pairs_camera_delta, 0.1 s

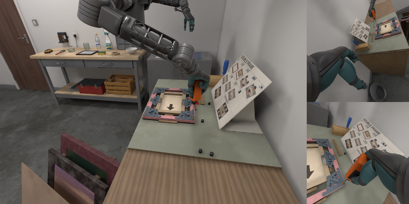R 202 -45 750, 3 82 57, 89 -29 36, 36, tips 17 20 125, 24 71 125, 6 70 125, -10 44 56. L 303 -635 1402, 6 86 51, -39 -46 80, 80, tips 14 0 125, 23 -94 126, 6 -94 125, -10 -40 66. Base. Camera 1392, -5 -85 -52

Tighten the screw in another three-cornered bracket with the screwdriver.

R: position x=+0 y=-1 z=-1 grip=-15 thumb thumb_x=+1 thumb_y=+35 thumb_z=-12 index index_x=-3 index_y=-19 index_z=-5 middle middle_x=+0 middle_y=-15 middle_z=-5 ring ring_x=+0 ring_y=-1 ring_z=+0 | L: position x=+0 y=+0 z=+0 grip=+1 thumb thumb_x=+0 thumb_y=-1 thumb_z=+0 index index_x=+0 index_y=+0 index_z=+0 middle middle_x=+0 middle_y=+0 middle_z=+0 ring ring_x=+0 ring_y=+0 ring_z=-1 | base forward=+0 left=+0 turn_left=+0.0
